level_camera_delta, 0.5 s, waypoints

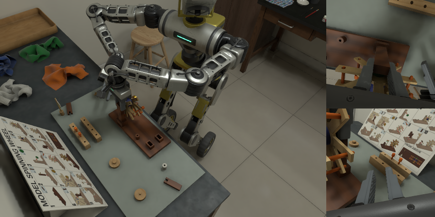R -246 830 747, -20 25 -95, -87 -48 6, 20. L -163 793 668, -1 100 -2, -66 1 76, 25. Base. Camera 938, 1 77 64, 100 -2 0

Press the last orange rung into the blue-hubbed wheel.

R464496465507534403500 L500502502501501499475 B500500500
